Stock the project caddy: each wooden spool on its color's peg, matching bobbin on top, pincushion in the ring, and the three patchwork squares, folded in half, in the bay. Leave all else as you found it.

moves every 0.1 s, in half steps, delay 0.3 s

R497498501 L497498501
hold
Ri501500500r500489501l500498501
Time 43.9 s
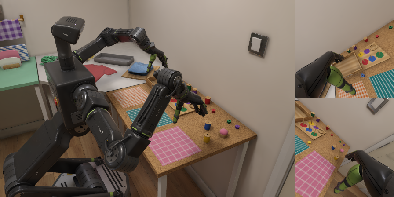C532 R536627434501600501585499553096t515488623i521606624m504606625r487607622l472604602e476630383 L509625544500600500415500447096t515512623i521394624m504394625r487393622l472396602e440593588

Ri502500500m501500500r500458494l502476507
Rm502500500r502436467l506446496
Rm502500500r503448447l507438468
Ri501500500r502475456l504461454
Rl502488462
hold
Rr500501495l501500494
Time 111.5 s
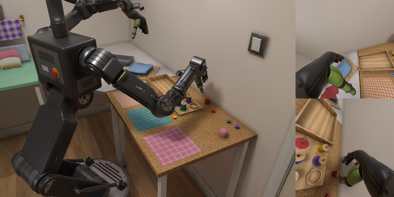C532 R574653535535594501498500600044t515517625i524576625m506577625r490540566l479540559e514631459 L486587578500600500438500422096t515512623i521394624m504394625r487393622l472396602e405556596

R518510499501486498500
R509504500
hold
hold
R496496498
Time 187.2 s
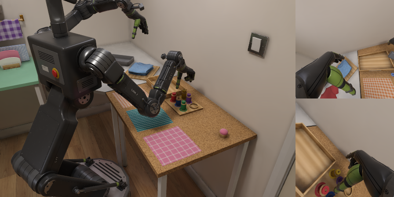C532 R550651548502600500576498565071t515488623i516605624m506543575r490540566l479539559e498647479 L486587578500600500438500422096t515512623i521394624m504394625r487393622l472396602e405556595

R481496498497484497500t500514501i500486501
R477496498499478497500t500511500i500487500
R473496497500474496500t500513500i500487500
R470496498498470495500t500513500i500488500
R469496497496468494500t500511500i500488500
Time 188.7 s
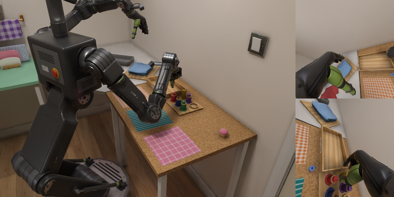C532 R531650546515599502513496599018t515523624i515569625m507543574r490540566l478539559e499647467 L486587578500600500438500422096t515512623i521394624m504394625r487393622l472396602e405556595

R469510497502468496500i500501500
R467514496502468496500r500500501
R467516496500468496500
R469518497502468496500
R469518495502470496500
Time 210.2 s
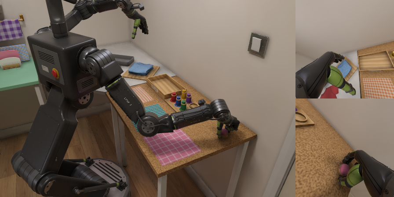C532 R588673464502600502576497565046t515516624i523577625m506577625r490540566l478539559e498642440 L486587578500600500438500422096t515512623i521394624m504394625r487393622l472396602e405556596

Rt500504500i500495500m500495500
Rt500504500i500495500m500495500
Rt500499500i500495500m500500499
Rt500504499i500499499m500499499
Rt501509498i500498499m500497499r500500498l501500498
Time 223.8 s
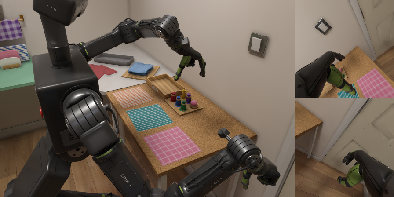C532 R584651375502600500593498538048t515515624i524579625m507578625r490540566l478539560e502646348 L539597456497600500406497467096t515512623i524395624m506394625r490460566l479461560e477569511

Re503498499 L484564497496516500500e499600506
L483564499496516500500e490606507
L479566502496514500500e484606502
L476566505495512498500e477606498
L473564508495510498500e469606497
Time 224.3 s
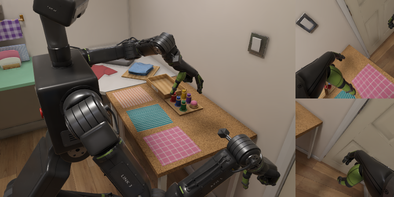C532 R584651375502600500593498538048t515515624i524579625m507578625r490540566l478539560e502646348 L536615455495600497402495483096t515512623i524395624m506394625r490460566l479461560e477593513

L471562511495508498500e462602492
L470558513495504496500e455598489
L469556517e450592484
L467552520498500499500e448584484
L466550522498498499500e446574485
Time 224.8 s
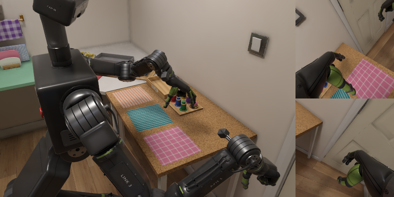C532 R584651375502600500593498538048t515515624i524579625m507578625r490540566l478539560e502646348 L529632457497600493400497491096t515512623i524395624m506394625r490460566l479461560e468622512

L465546524498496499500e446566485
L465540524500496500500e448556484
L466536522502496501500e453546483
L470528517502496501500e459536484
L476524515502496501500e465528485
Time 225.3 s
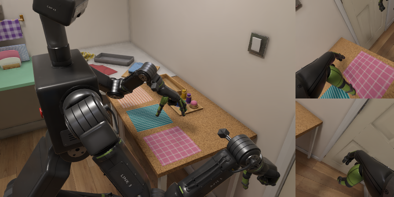C532 R584651375502600500593498538048t515515624i524579625m507578625r490540566l478539560e502646348 L520646463499600491401498489096t515512623i524395624m506394625r490460566l479461560e453641508

L481518513502496501500e474522489
L485512509e484514493
L491504505
hold
hold
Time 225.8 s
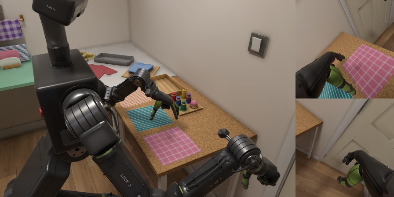C532 R584651375502600500593498538048t515515624i524579625m507578625r490540566l478539560e502646348 L515652467498600492401497486096t515512623i524395624m506394625r490460566l479461560e444649505

hold
hold
L497496501
L495496502
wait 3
R487498510500498500500t500505500i500495500m500495500 L497500501t500491501i500512501m500509500
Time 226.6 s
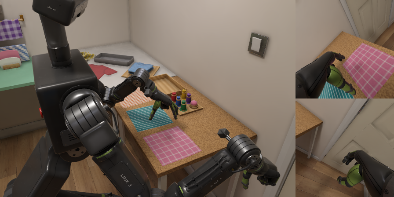C532 R584651375502600500593498538048t515515624i524579625m507578625r490540566l478539560e502646348 L514652467498600493401497486096t515512623i524395624m506394625r490460566l479461560e443649505

R477498523500496500500 L497504501t500488501i500515501m500512500
R464500537501494503500t500501500i500499500m500499500 L497506501t500487501i500513500m500512500
R456502546501492503500t500505499i500499500m500499500r500500499l501500499 L497508501t500488500i500511500m500512500
R447504555501490503500t499500500i500501500r501500500l501500500 L497510501t500487500i500512500m500512500
R440504561503488503500t500504500i500498500m500497500r500500499l500500499 L497510501t500487500i500513500m500512500
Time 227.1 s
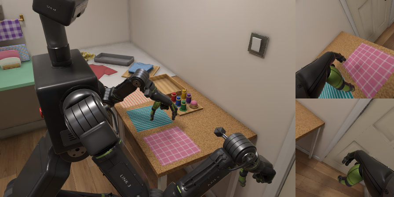C532 R580651379501600501592499540040t515519625i524574625m507574625r490540566l478539560e501648349 L514653467498600493401497486079t515501624i524409625m506405625r490460566l479461560e443649505

R437504564503488503500t500507499i500496500m500496499r500500497l500500498 L497512501500498500500t500488500i500511500m500512500
R436504566501486503500t500499500i500501500m500501500r499500500l500500501 L498514499t500490500i500505500m500511500
R436504566501488503500t500498500i500500501m500501500r500500501l500500501 L498514499t500498500i500504500m500505500
R436504566503488503500e480518530 L497516501t500498500m500504500
R437504564502488505500i500499500e479518532 L497516501t500499500
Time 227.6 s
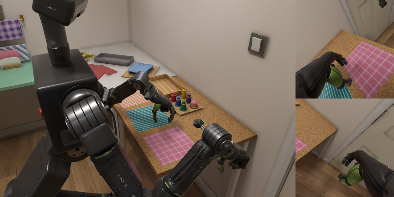C532 R564653395499600502587500550032t515525624i524573625m507572625r490540564l479539558e494653353 L514657467498600493401497485044t515483624i524425625m506423625r490460566l479461560e441650505

R438504565502486505500t500499500 L497516501t501489498i499506499m500506498r500500498l500500498
R438506565503488503500 L497516501501500498500t500496500i500502500m500502500r501500500l500500499
R438508565501488503500 L498514499t499500500i500499500m501499500r500500501
R441516564501486503500 L497512501t499504501l500500501
R447526560501486503500 L497512501
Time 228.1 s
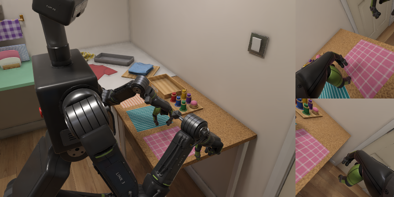C532 R547655413495600503580502559038t515521624i524573625m507574625r490540566l478539560e489657361 L514661467498600493401497485031t516476624i523430625m506430624r490460565l478461559e438652505

R456534550502488501500 L498510499
R463534543502490501500 L498508499
R473530532500492500500 L498506499
R481522522500494500500 L498504499
R491510511
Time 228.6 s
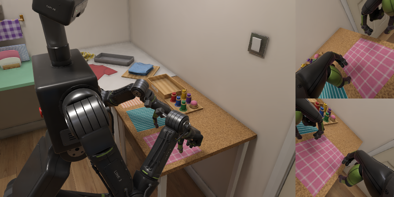C532 R534662428493600503573503568038t515520624i524573625m507574625r490540566l478539560e482660365 L514665467499600493401498485037t515479624i524427625m507427625r490460566l478461560e436653505

hold
hold
R498498499
hold
hold
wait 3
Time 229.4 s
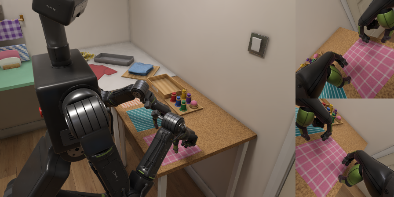C532 R532666431493600503571503570038t515520624i524573625m507574625r490540566l478539560e479661366 L514666467499600493401498485038t515479624i524427625m507427625r490460566l478461560e435653505

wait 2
R500504500 L499504502
R500508500 L497508501
R500514500 L498514499
R500518500 L498516499
R500520500 L498518499
R500518500 L498516499
R500514500 L498514499
R500510500 L497510501
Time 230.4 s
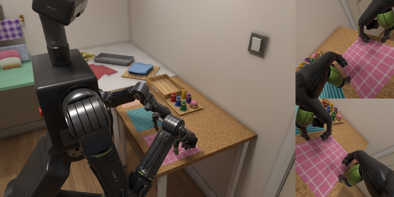C532 R532669431493600503571503570038t515520624i524573625m507574625r490540566l478539560e477662364 L514669467499600493401498485038t515479624i524427625m507427625r490460566l478461560e433654504

R500506500 L497504501
L498500499
hold
hold
hold
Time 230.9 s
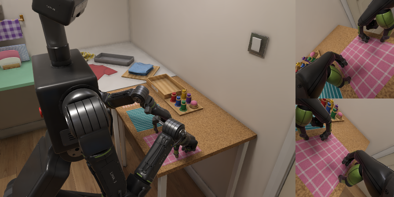C532 R533673431493600503571503570038t515520624i524573625m507574625r490540566l478539560e476662364 L514672467499600493401498485038t515479624i524427625m507427625r490460566l478461560e432654504

hold
R497500501 L498500499
R497502501 L498502499
R498504499 L498504499
R498502499
R498502499 L497502501
L497502501
R497502501 L498502499
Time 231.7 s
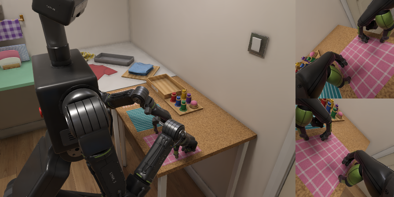C532 R533674431493600503571503570038t515520624i524573625m507574625r490540566l478539560e476662363 L514673467499600493401498485038t515479624i524427625m507427625r490460566l478461560e431654504

Rm500500501 L498502499
R498502499 L500502500
R498502499500500500500 L500502500
hold
Lm499499501
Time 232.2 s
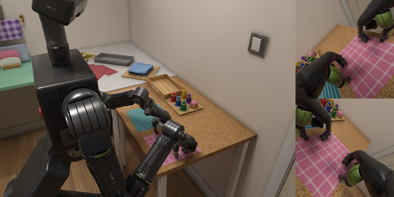C532 R533674431493600503571502570038t515520624i524573625m506573625r490540566l478539560e475662363 L514674467499600493401498485038t515479624i524427625m507427625r490460566l478461560e431655504

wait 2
Rm499501501
R498504499 L497502501
Rm499502501 L497504501
Rm500502501
L499504502501500503500m500499501
hold
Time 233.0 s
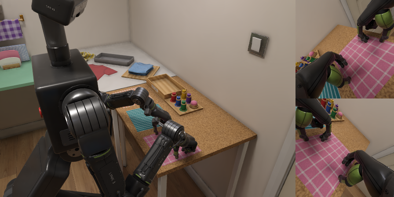C532 R533674431494600504571502570037t515520624i524573625m506573625r490540566l478539560e475662363 L514674467499600493401498485038t515480625i524427625m506427625r490460566l478461560e431655504

R498504499
Lm500498501
Rt500504500i500495500m500496501 Lt500494500i500505500m500504501
Lm500504500
Rt500504500i500495500m500495500 Li500505500m500505500
Rt500504500i500495500m500499500 L496504500499500502500t500495500i500505500m500506500
Ri500495500 Lt500495500i500505500
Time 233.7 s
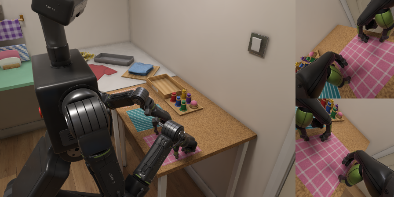C532 R533674432494600504571501570033t515523624i524570625m506572626r490540566l478539560e475662363 L514674467499600493401498485031t515476625i524431625m507429625r490460566l478461560e431654504

Rt500503500i500495500 Li500505500m500505500
Rt500504500i500495500 Lt500496500i500505500m500506500
Ri500495500 Lt500495500i500505500
Rt500504500i500495500 Li500505500m499506500
Rt500503500i500495500 Lt500495500i500505500m499506500
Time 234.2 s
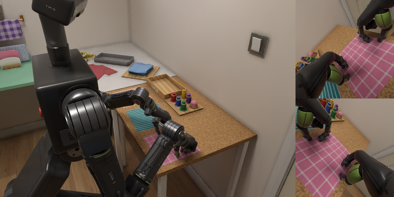C532 R533674432494600504571501570024t515528624i524563625m506571625r490540566l478539560e475662363 L514674467499600493401498485019t515469625i524438625m507433626r490460566l478461560e431654504

Rt500503500i500495500 Lt500495500i500505500m499506500
Rt499503500i500494500 Lt500495500i500505500m500501499
Rt499504500i500494500 Lt500495500i500506500
Ri500494499 Lt500495500i500506500
Rt500504500i500494499 Lt500494500i500506499
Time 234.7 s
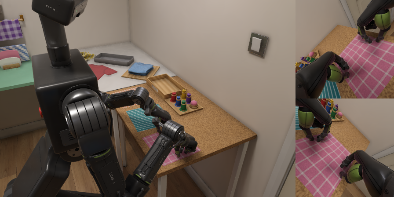C532 R533674432494600504571501570015t515533624i524555626m506571625r490540566l478539560e475662363 L514674467499600493401498485006t515462625i524445626m506437626r490460566l478461560e431654504

Rt500504500 Lt500494499i500505498m500500501
Rt500504500i500497499 L497504501t500494499
Rt500504500 Lt501493497i498504498m500503499r500500499
Rt500504500 Lt502484493i496509497m499508497r500500497l501500498
Rt500505500 Lt504475487i495514494m499512495
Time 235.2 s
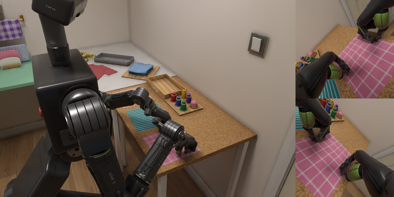C532 R533674432494600504571501570007t515538624i524548625m506571625r490540566l478539560e475662363 L514674467499600493401498485000t514457625i525451625m507436625r490460566l478461560e431655504

Rt500506500 Lt504475487i495515493m499511495r500500497l501500497
Rt501506499 Lr500500497l501500497
Rt501506499 L498502499i495509496r500500497
Rt501505498i498499500m500498500 Lt506482491i498510496r500500497l500500498
Rt502513495i497495498m500494498r500500498l501500498 Lm500509497r500500497l500500498
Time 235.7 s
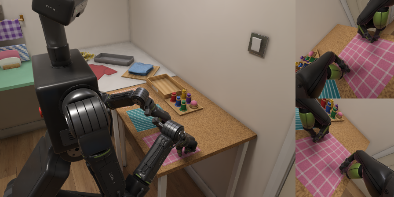C532 R533674432494600504571502570003t514542625i525549625m506571625r490540566l478539560e475662363 L514675467498600493401497485000t512448621i521455623m506441623r490460563l479460557e431655504

Rt501504499i499497499m500495500r500500501l501500500 L498504499i496510495l500500498
Rr500500501 Li498511494r500499497l500499498
Rm500497501r500500501l500500501 Lt507481490l500499498
Rm500496501 L498502499i497510495
Rt501503500 Li497508496r500499499l500499499
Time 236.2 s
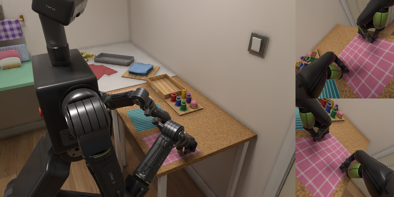C532 R533674432494600504571502570000t514545624i525550626m506568625r490540566l479539559e475662363 L514675467499600493401498485000t512448621i522456623m506441623r490460559l479460553e431655504

R496506498i499499500m500495500 L498504499i496507497l500499499
R496506498t502509496i497495498m500496498r500500499l500500499 Li496508496r500499499
R497504497t503522491i495488495m499490496r500500497l500500497 Li498511495r500499499
Rt505530486i494483493m499487495l501500497 L500502500r499499499
Rr500500497 Li498510495r499498499
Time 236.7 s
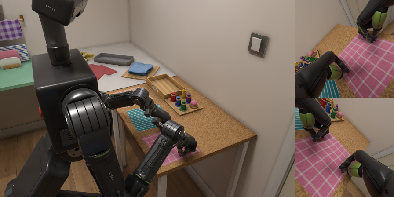C532 R533674432494600504571502570000t514546625i524550626m507564625r490540566l479539560e475662363 L514675467499600493401498485000t510448621i519455624m506440623r490459557l478458551e431655504

R500502500r500500497l501501498 L498504499i496508496
Rm500491497l501500498
R499502502r500500497l500500498 L498502499
Rr500500497l500500498
Rl500500498 Lt505483491
Rr500501497l500501498
